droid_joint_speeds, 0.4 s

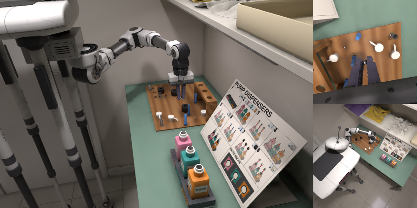R joints -51 99 85 120 80 90 21, 650 -68 152, 0 1 -100, -100 1 0, 11. Torso joints 680. Base. Camera 406 -1012 703, 11 85 -52, 98 -17 -6

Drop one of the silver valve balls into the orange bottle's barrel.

[0.63, 0.09, 0.01, -0.17, -0.08, -0.02, -0.46, 0.92, -0.001, 0.000, 0.000, 0.000]
